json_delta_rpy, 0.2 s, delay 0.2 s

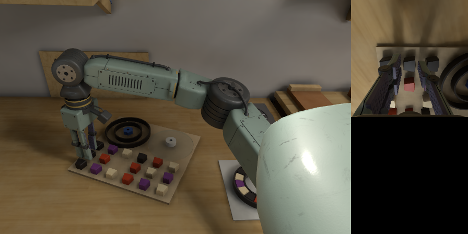R 613 468 43, 0 0 -100, 92 -38 0, 29. Base. Camera 44 261 543, 82 -5 -57, -4 -100 3

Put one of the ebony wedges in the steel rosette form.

{}
